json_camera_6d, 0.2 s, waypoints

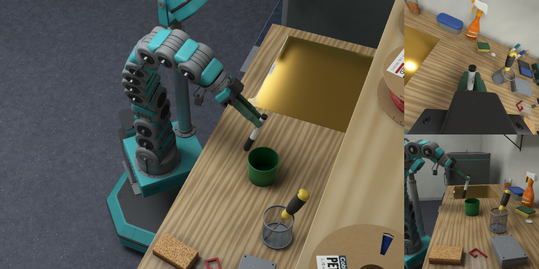R 153 -39 1626, 71 64 27, -25 59 -77, 16. Camera 2317, -4 -64 -77
{"arm": {"position": [0.153, -0.039, 1.626], "rotation": [0.655, -0.480, -0.583, -0.246, 0.595, -0.766], "gripper": 0.016}}

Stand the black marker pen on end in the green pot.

{"arm": {"position": [0.171, -0.021, 1.603], "rotation": [0.513, -0.413, -0.752, -0.379, 0.678, -0.630], "gripper": 0.000}}
